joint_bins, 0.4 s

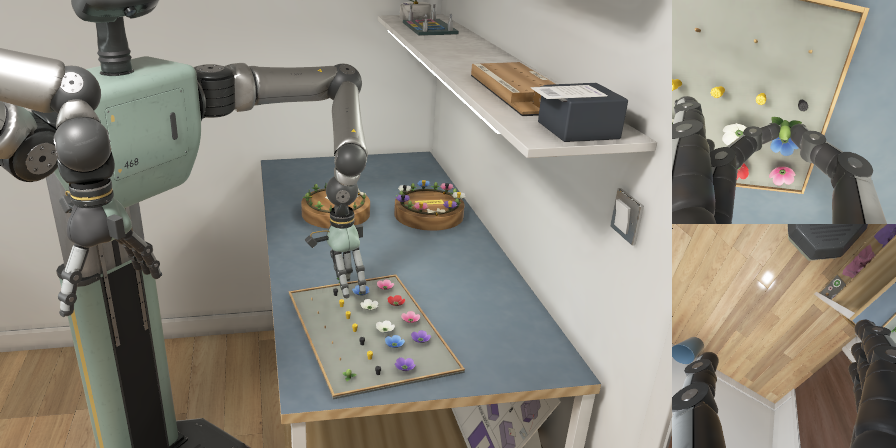R joints -15 135 26 124 -66 37 59, 420 -325 393, 0 0 -100, 0 100 0, 126, tips 0 -75 145, 23 74 147, 0 74 147, -23 74 147. L joints 86 68 -113 120 -67 -14 109, 382 339 78, 0 0 -100, -85 52 0, 7, tips 0 15 145, 23 -85 143, 0 -11 146, -23 -78 145. Torso joints 829. Base. Camera 1249 -820 944, -54 71 -45, 80 60 -1

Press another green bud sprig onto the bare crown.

128 128 128 128 128 128 128 255 128 128 128 128 128 128 128 128 128 128 128 128 127 189 129 140 127 127 86 0 128 128 128 128 128 128 128 128 128 128 128 128 128 128 128 128
